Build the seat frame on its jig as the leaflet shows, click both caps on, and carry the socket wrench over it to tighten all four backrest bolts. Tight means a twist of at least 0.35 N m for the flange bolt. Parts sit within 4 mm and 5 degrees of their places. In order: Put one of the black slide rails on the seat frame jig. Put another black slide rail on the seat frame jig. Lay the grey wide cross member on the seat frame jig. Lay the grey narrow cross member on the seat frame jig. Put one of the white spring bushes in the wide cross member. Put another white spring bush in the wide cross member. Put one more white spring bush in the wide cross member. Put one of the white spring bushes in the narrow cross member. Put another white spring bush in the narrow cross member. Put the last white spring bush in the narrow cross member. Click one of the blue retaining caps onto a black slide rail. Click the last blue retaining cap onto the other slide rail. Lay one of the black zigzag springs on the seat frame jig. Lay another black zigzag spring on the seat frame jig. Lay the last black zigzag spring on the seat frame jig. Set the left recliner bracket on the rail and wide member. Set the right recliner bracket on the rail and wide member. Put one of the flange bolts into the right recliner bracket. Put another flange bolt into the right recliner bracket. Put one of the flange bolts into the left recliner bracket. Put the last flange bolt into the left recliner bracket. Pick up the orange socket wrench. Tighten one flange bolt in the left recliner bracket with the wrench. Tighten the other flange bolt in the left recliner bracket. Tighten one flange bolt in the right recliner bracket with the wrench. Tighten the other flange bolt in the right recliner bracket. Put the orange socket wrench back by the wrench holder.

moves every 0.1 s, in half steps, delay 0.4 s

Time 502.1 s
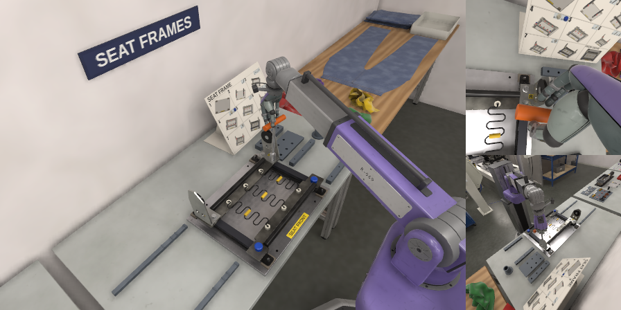C542 R527684492509589454482546587035t515523622i521572623m504572623r487573620l472575608e545631471

R522498506499622498500
R523500504499622498500l500499500
R522500499499624498500
R521498493500622500500l500498500
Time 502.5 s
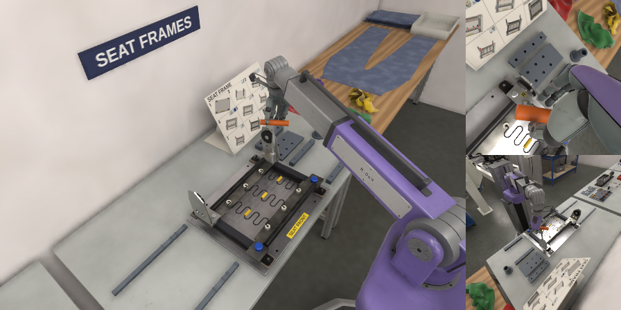C542 R528684496471588464555547569035t515523622i521572623m504572623r487573620l473575608e543631472

R519498489500622500500l500499500
R516496487499610498500
R510480492
R502462499499504498500
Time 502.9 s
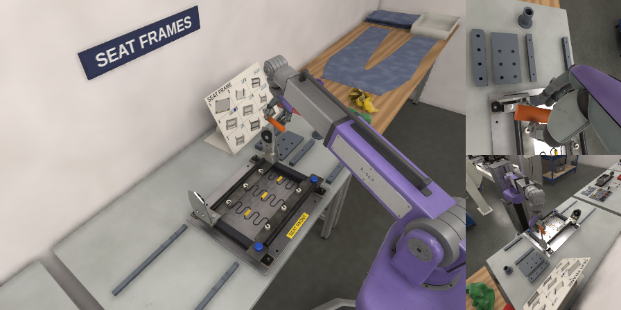C542 R531684498454588493588547513035t515523622i521572623m504572623r487573620l473575607e543631473

R494452506500452500500
R490458508500420500500
R486472508500398500500l500501500
R481484508500384500500
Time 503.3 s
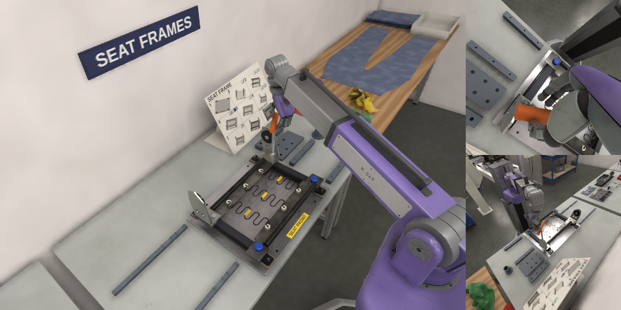C542 R535683498464589529570546445034t515523622i521572623m504572623r487573620l473574607e544630474

R480494504500376500500
R481498499500374500500
R482500492501376502500
R483498489501378502500
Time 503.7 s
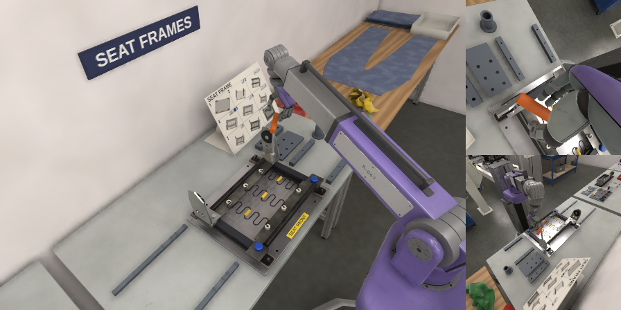C542 R533675498456589513585546475034t515523622i521572623m504572623r487573620l473574607e543623474

R485498485501376502500
R488498482501376502500
R493500479500376500500
R496500477500378500500
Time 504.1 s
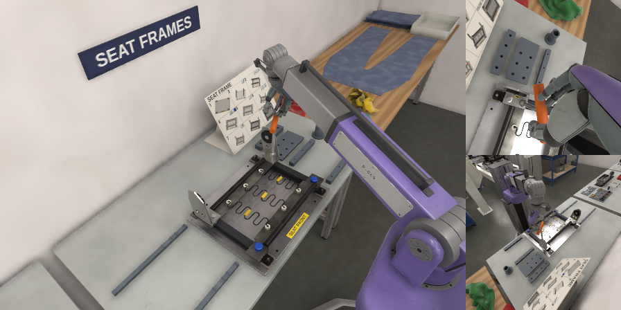C542 R529674497464589471569546556034t515523622i521572623m504572623r487573620l473575607e543623473

R504498477499380503500
R506498478499384503500
R510504481501392502500
R510514485500406500500
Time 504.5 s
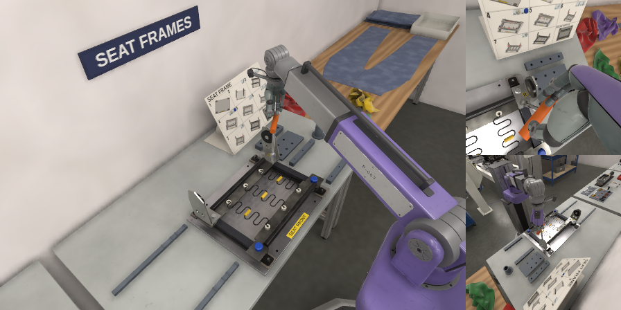C542 R527674493500589454501546589034t515523622i521572623m504572623r487573620l473575607e543623471

R510540490500432500500
R506560494498460501500
R505546497498482501500
R502518499
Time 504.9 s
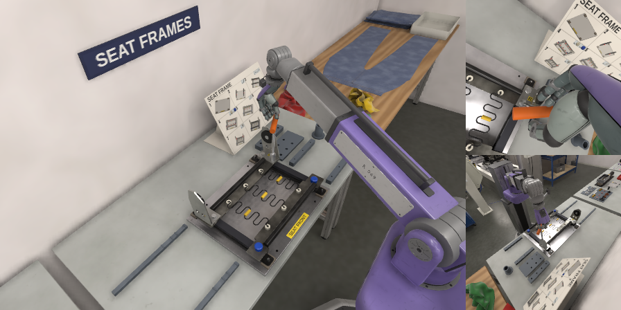C542 R529675490533589468436546561034t515523622i521572623m504572623r487573620l473575607e545623470

R502500499
hold
hold
hold
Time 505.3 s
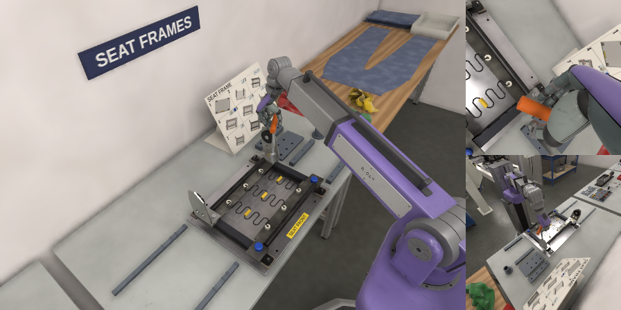C542 R530684489542589481419546535034t515523622i521572623m504572623r487573620l473575607e546631471

R496498505502550499500
R491498512502598499500
R492498518502622499500
R495498521500622500500l500499500
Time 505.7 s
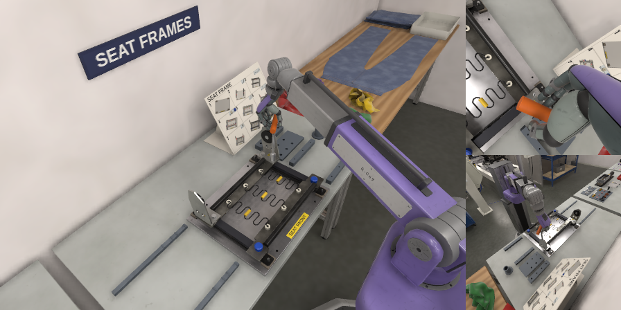C542 R530684489542589481418546535034t515523622i521572623m504572623r487573620l473575607e546632471

R500498521500622500500
R504498520500624500500l499498500
R510498518502624499500l499499500
R514498517502624499500
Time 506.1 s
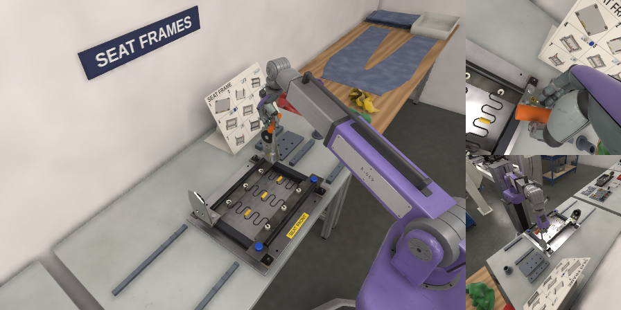C542 R528684490527589462449546572035t515523622i521572623m504572623r487573620l473575607e545632470

R517498514502622499500
R517500511500622500500
R520500507500622500500
R523498504499622498500
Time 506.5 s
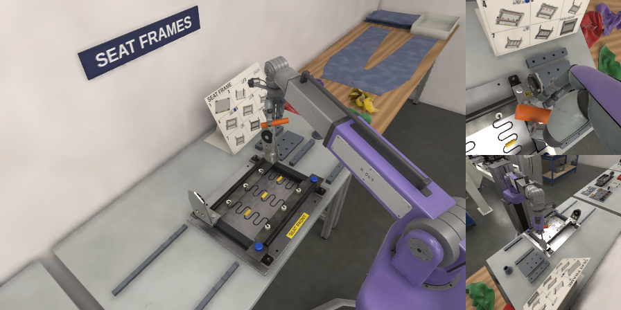C542 R527684494489588455521547586035t515523622i521572623m504572623r487573620l473574607e544632471

R523498496499622498500
R521498493500622500500
R521498488500624500500
R517496489500614500500l500499500
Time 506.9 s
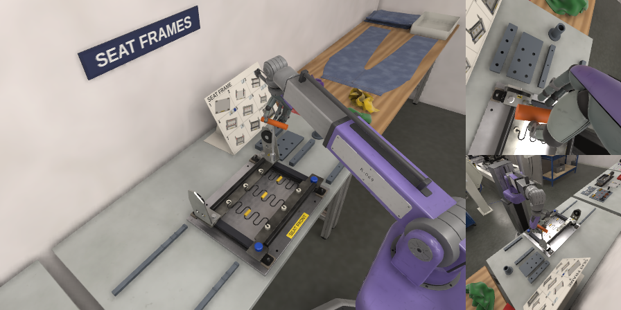C542 R530684498458588479579547539035t515523622i521572623m504572623r487573620l472574607e543632473

R510480492l500498500
R502462499497504499500l501497500
R494454506498450501500l500499500
R489458508500420500500l500502500
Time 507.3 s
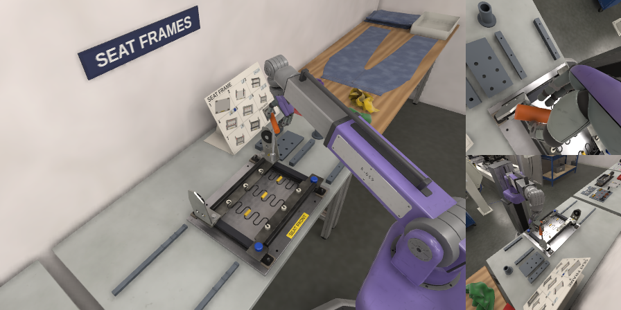C542 R533684498455588514585547474035t515523622i521572623m504572623r487573620l472574607e544631474

R486470508500398500500
R483484507500384500500
R481494503500376500500
R480498497501376502500
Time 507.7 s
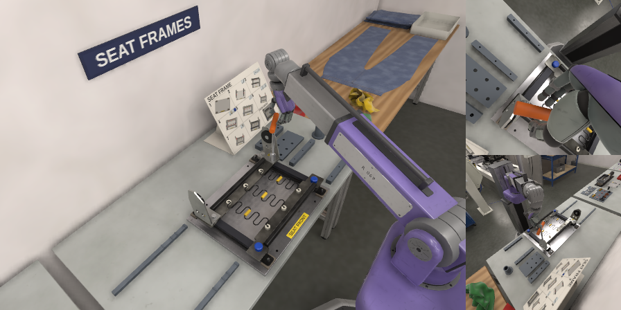C542 R534678498460589523576546455034t515523622i521572623m504572623r487573620l473572607e544626475

R480500493501376502500
R483500489503378501500
R485500485503378501500
R489498481500376500500
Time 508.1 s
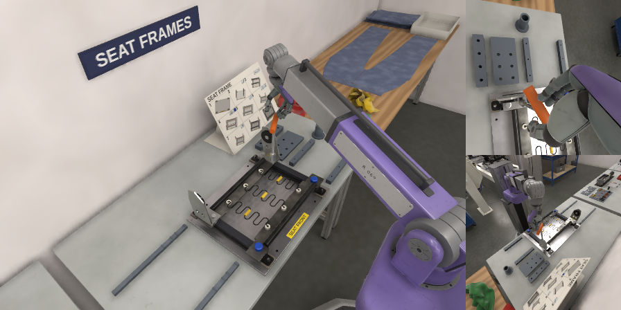C542 R531674498454589493588546511034t515523622i521572623m504572623r487573620l473575607e543623474

R493498479500376500500
R496498477501378502500
R502498478499380503500
R507500480501382502500
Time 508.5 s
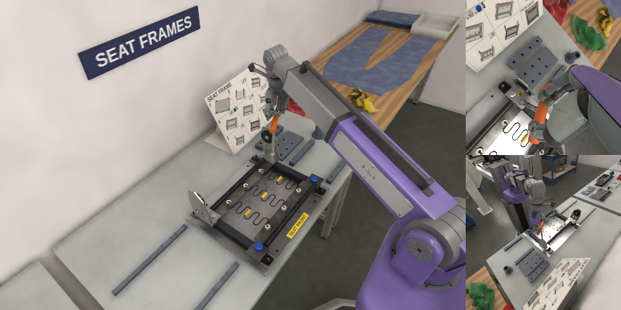C542 R527674495480589458539546579034t515523622i521572623m504572623r487573620l473575607e543623472

R514508483508380510500
R519518489512388518500
R521536497516418525500
R516550505514454526500
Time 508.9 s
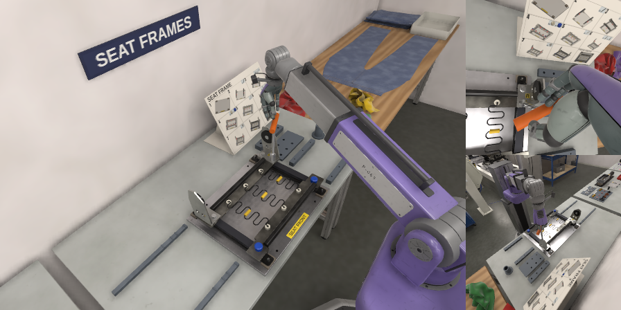C542 R528674491519589458465546581034t515523622i521572623m504572623r487573620l473575607e544623470

R509548504507482517500
R505534502
R502516499
R501506497
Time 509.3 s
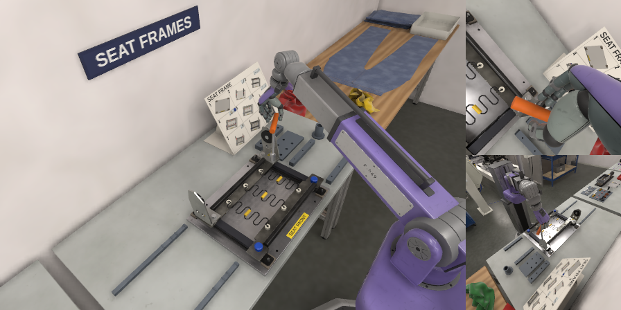C542 R531677490533593483417537541034t515523622i521572623m504572623r487573620l473575607e552627469

hold
hold
hold
Rt500503500i500497500m500496500r500496500l500493500
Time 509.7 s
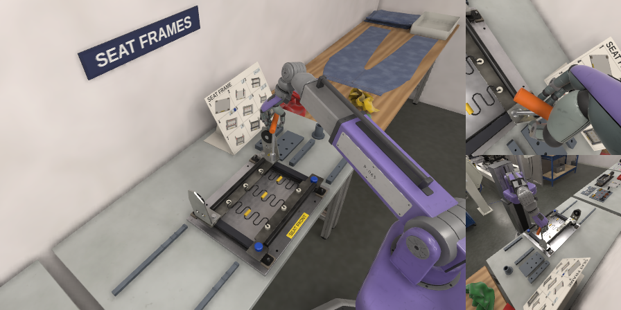C542 R532686491526596492409527531034t515523622i521572623m504572623r487573620l473575607e557635468

Rt500505500i500496500m500495500r500494500l500492500
R502498499i500496500m500495500l500492500
Rt500504500i500495500m500495500r500494500l500494500
Rt500504500i500495500m500495500r500494500l500495500
Rt500504500i500495500m500495500r500494500
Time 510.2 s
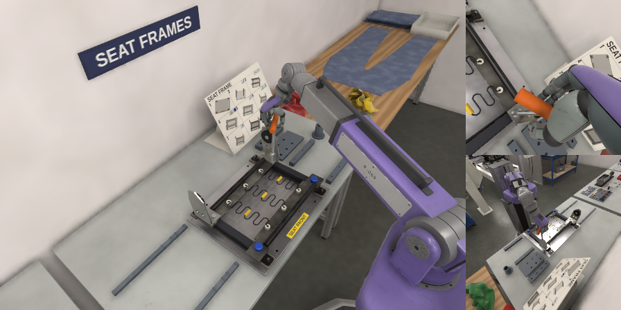C542 R532686491526596491409527531033t515523622i521572623m504572623r487573620l473574607e557635468

Rt500504500i500495500m500495500r500494500l500497500
Rt500505500i500495499m500495500r500494500l500502500
Rt500499500i500495499m500495500r500496500
Rm500499500r501500499
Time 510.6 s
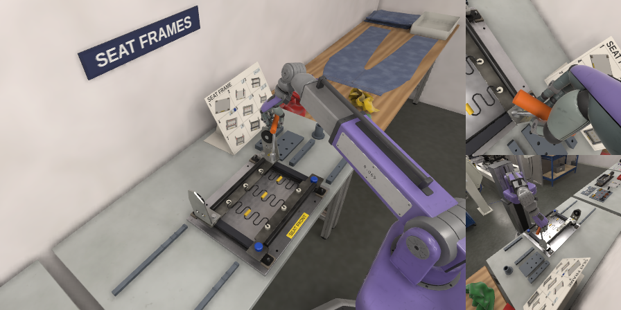C542 R532686491526596491409527531020t515529622i521565623m504564623r487564620l473564607e557635468

Ri500499500
Rl500501500
Rt500509498i500501500m500496499r500499500
Rt502522492i500493498m501492497r500498499
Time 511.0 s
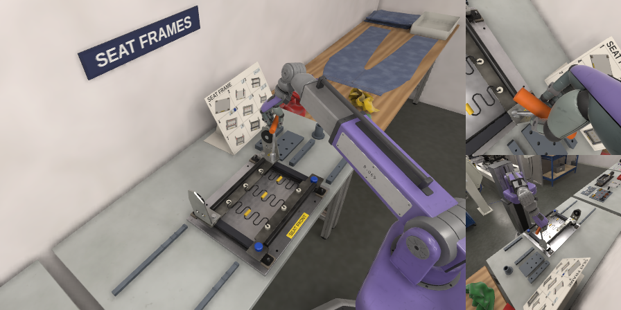C542 R532686491526596491409527531015t515530623i521560622m504560624r487559620l473565608e557635468

Rt504533484i499485495m501489495r500496499
Rt504534482i499481493m501487494r500495498l500499500
Rm501486494
Rt503532483
hold
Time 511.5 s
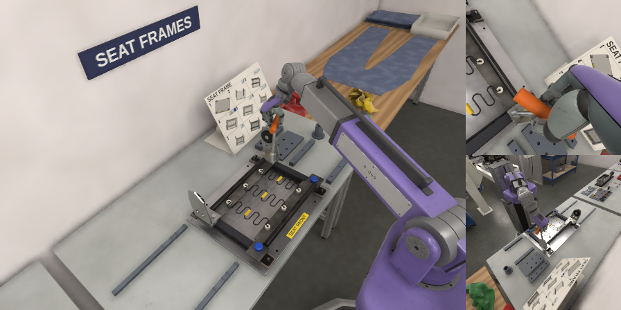C542 R532686491526596491409527531013t516532622i521560622m504560623r488560619l473566608e557635468

hold
hold
hold
R502494499
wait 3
R501496497500516500500
R499496498500532500500
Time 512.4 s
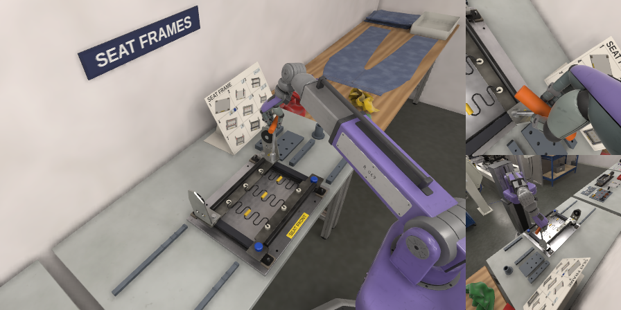C542 R532686491526596492409527531010t517534621i521559622m505559623r487559619l473565608e557635468

R498496501500540500500
R498496501500542500500
R500496500500542500500t502532483
R500496500500542500500
R501496502500542500500
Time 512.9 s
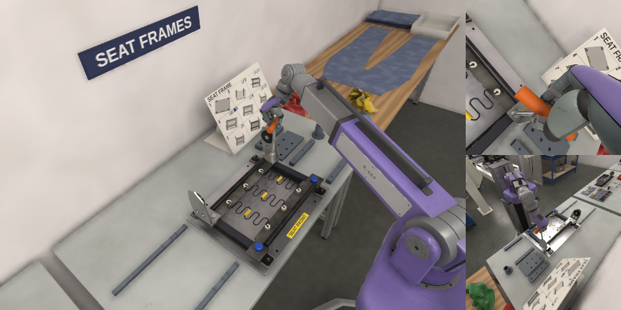C542 R531686491525596489413527541010t517534621i521559622m505559623r487559619l473565608e557635467

R499496503500542500500
R498496501500540500500
R500496500500540500500
R501498502500542500500
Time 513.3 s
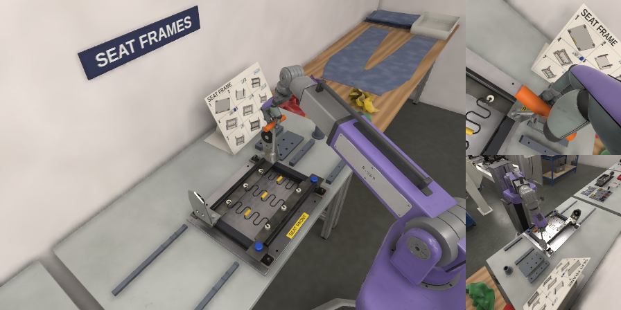C542 R531687492519596481431527567010t517534621i521559622m505559623r487558619l473565608e555635463

R501498502500542500500t501532484i499482493m500486493
R501498502500542500500
R501498502500540500500
R502498504500542500500
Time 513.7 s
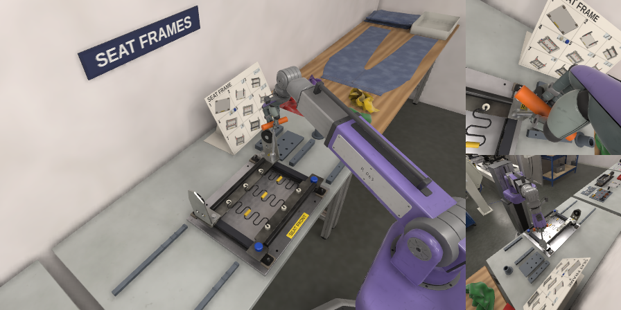C542 R530687492514596477450527583010t517534621i521559622m505559623r487558619l473565608e553635461

R502498504499542498500
R503498501499542498500
R503498501500540500500
R503498501500540500500
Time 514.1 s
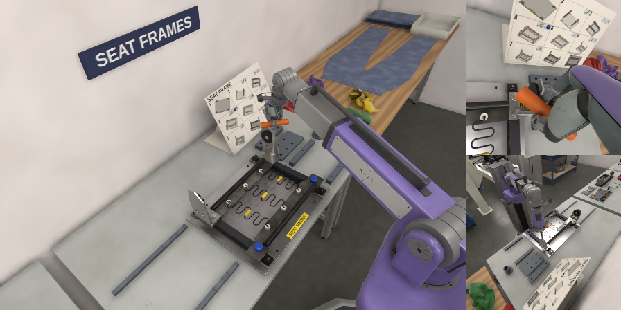C542 R530687493505596474480526594010t516534621i520558622m503559623r487558619l473565608e550635459

R502498504500542500500
R504498503500542500500
R503498501500542500500
R503498501498542501500t506532484i500485495r501494498
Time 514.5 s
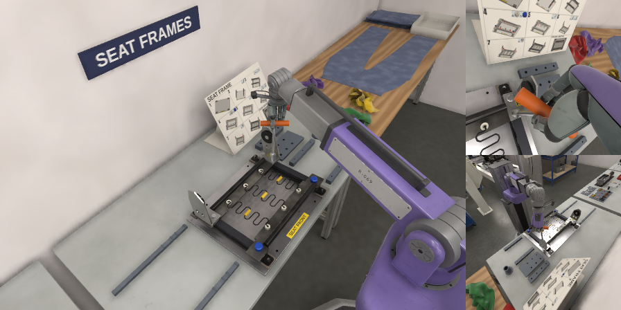C542 R530687493499596474505526596010t514533621i520558621m503559623r487559619l473565608e546635459

R503498501498544501500
R504498500498544501500
R504498500499542498500t508534483i498487495m502486494l499498500
R503498501499532498500
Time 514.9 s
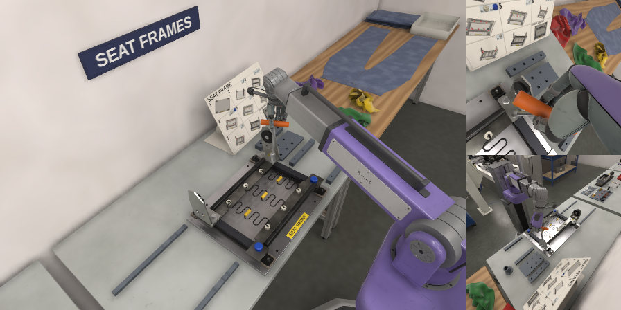C542 R530687494491597475532526591010t512533621i520556621m503560623r487561619l473566608e543635459

R503498501500522500500t510535482i498489496l498497500
R502498499498518501500
R504498498498516501500t512535482r501492497l497496500
R502498499498516501500
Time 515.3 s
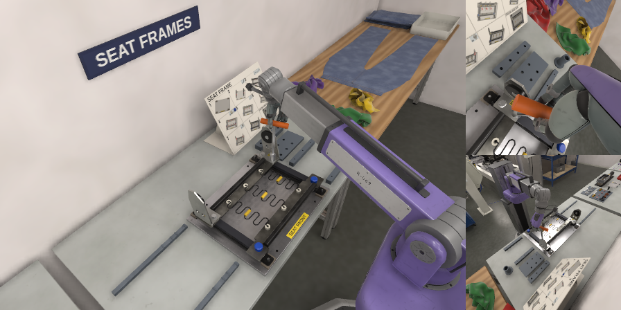C542 R530687495484597479559526576010t511532622i522554621m504559623r488562620l473568608e539635461

R502498499500518500500
R502498499500518500500
R504498498500518500500t513536482i499490496l496495500
R502498499500496500500
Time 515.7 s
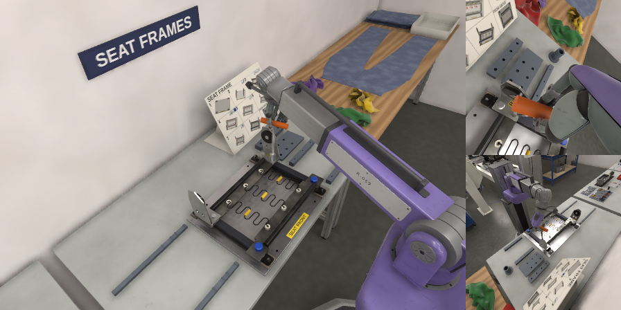C542 R530687495482596481567526570010t511532622i521554621m505559623r488562620l473569608e538635462

hold
Rt514536481r500493497l496495500
hold
hold
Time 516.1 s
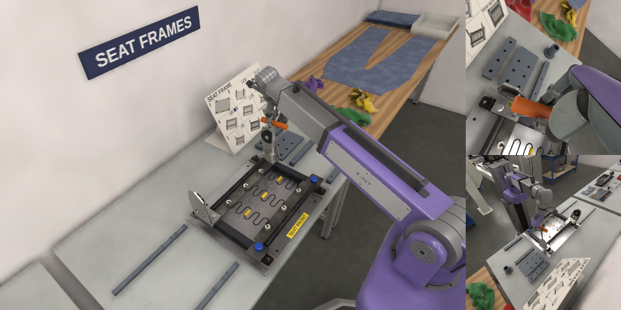C542 R530687495481597482572526564010t511531622i521554621m505559623r488562620l473569608e537635463

R501496497498490501500t508523491i499493498m500492497r500496499l500497500
R498494496498478501500t501504499i500499500m500499500r500499500l500499500
R498494496498470501500t499499500i500500499m500501500r500501500l500501500
R498494496501468502500i500499500l500502500
R501494497501466502500t499500500i500500499m500501500r500502500l500503500
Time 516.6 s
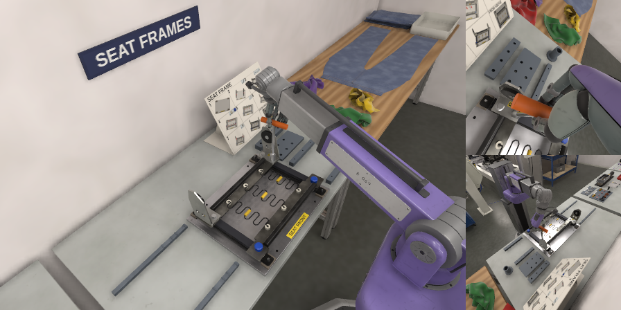C542 R530687495482597482569526568010t513532622i522555621m505559623r488561619l472568608e537636462

R501496497499468503500t500500499i500501500m500501500r500502500
R501496497498480501500t500497499i500504500m500504500r500504500l499505500
Rt501494499i500512500m500509500r500508500l500506500
Rt502491500i500519500m500511500r500509500l500507499
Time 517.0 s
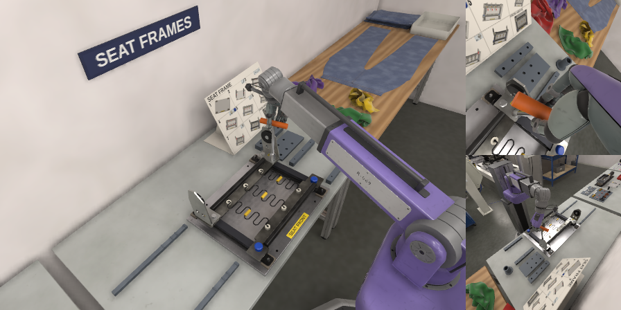C542 R530687494486597478551526582015t513529622i522557622m505561623r488562619l472568608e540635461

Rt502495500i499514500m499508500l501503500
Rt501499500i499506500
Ri499499501l500499500
Ri500497500l500499500
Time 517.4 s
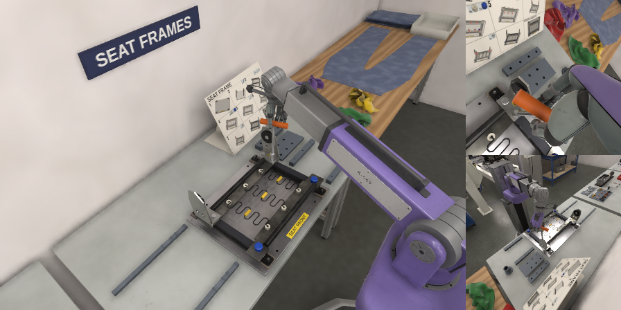C542 R530686494489596475541527587025t513525622i522564623m505567623r488568619l472574608e542635460

R502500499i500498500
hold
hold
R502500499
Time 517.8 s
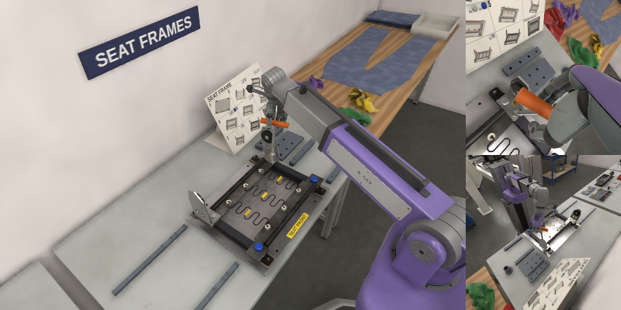C542 R530686494489596475541527587036t515522622i521574623m504572623r488573619l473575608e542635460

hold
hold
Rt500503500i500498500m500496499r500497500l500494500
Rt500504500i500497500m500494499r500496500l500492500
Rt500504500m500495500r500496500
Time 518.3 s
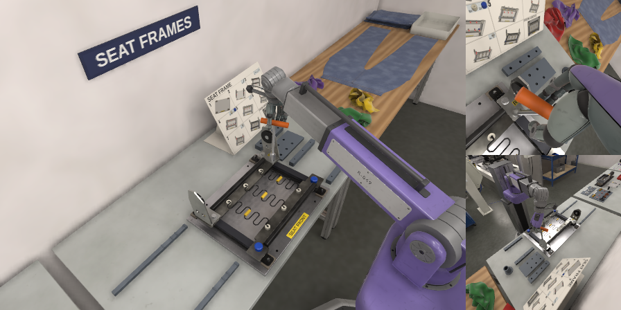C542 R530686494489596475541527587035t515522622i521573623m504572623r488573619l473575607e542635460

Rt500504500i500497500m500496500r500496500l500494500
Rt500504500i500497500m500496500r500496500l500494500
Ri500497500m500495500r500496500
Rt500504500i500497500m500496500r500496500l500496500
Rt500504500i500497500m500496500r500496500l500497500
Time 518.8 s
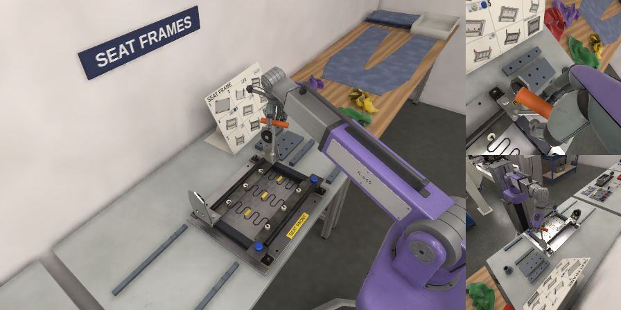C542 R530687494489596475541527587028t515526622i521570623m504568622r488570619l473568608e542635460

Rt500504500i500497500m500495500r500496500l500497500
Rt500502500i500496500r500496500l500496500
Rt500499500m500501500r500496500l500496500
Ri500496500r500496500l500496500
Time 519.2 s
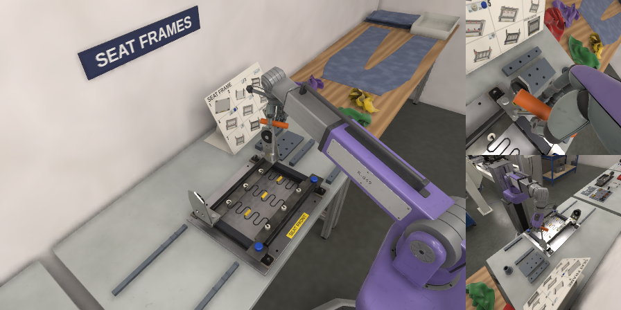C542 R530687494489596475541527587020t515529622i521567623m504563623r488565619l473563608e542635460

Ri500496499r500496500l500501500
Ri500495499r500496500
Rr500501500
Ri500502501r500501500
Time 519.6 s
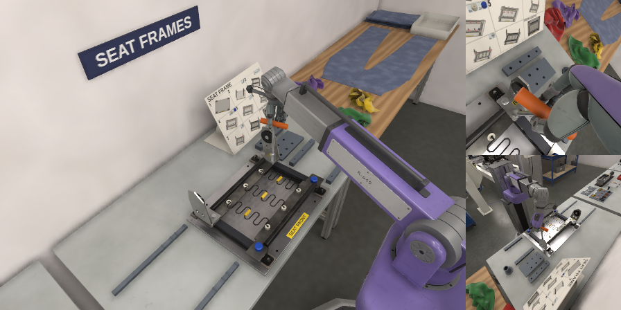C542 R530687494489596475541527587016t515530622i521563623m504560623r488561619l472560608e542635460

Rt501509497m500498499r500499500l500499500
Rt501515496i500498500m500496499r500498499
Rt502519493i500494498m500495498r500497499
Rt501515495i499492498r500496499
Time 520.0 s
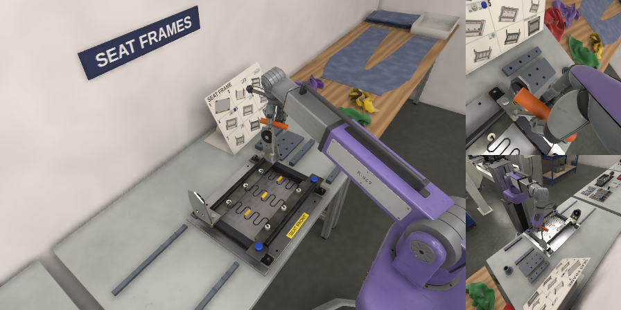C542 R530687494489596475541527587017t515528622i521559622m504562623r488557620l472560608e542635460

Rt501515495i499490497m500494498l500498500
Ri499491498
Rr501496498
Rt500516495i500492498
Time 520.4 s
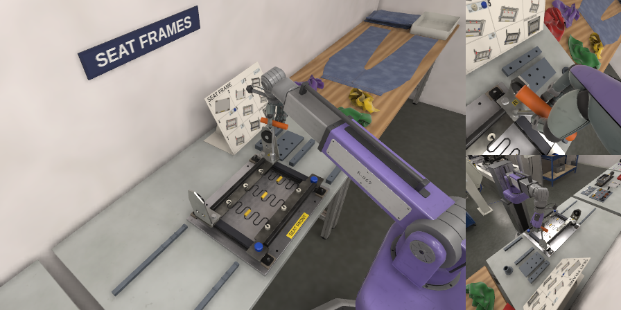C542 R530687494489596475541527587012t516533621i521561622m504561623r488559620l472559608e542635460

hold
hold
Rt500517494i500493498m501496499r500498499
R503494501
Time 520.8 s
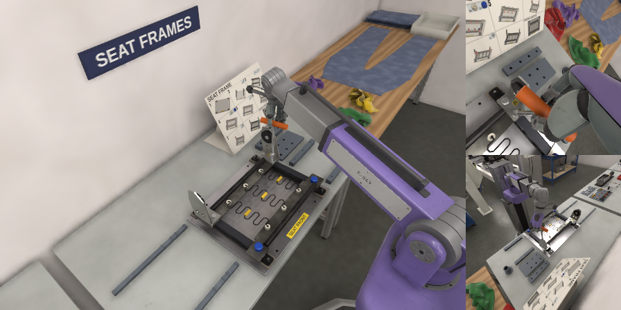C542 R530687494489596475541527587011t516533622i520559622m503560622r488557619l472558608e542635460

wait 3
R498472496
R494442494
R488416486
R485400481498500501500
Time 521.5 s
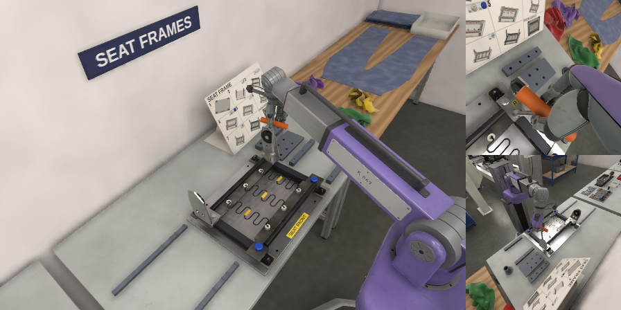C542 R530686494489596475541527587011t516533622i521559622m504560623r488558619l472558608e542635460

R499394485491500505500
R522396495485500506500
R560420513479502507500
R585448535478502510500
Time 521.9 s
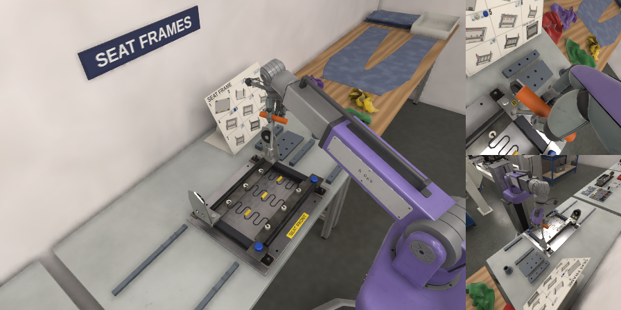C542 R528677493489596475541527587011t516533622i521559622m504560623r488558619l472558608e540627459

R590474560488504507500
R580488579499506503500
R567502589510508497500
R560514593515508494500
